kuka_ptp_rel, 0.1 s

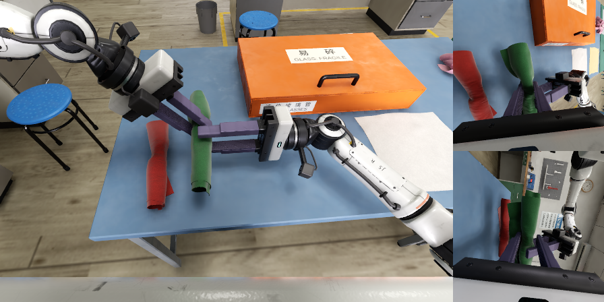R joints 28 31 -42 95 -53 56 -172, 412 44 115, -9 100 0, 0 0 100, 42. L joints 113 45 -118 113 -64 41 60, 445 56 115, 10 -56 -82, 7 -82 57, 26. Torso joints 302. Base. Head 0 55. Camera 142 0 460, 57 0 -82, 0 -100 0

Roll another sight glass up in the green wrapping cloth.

R: PTP_REL {A1 -0.18, A2 0.15, A3 0.61, A4 0.08, A5 -0.36, A6 0.52, A7 0.43}
L: PTP_REL {A1 -0.05, A2 0.01, A3 -0.03, A4 0.00, A5 -0.04, A6 -0.05, A7 -0.01}
L: GRIP(18.3)
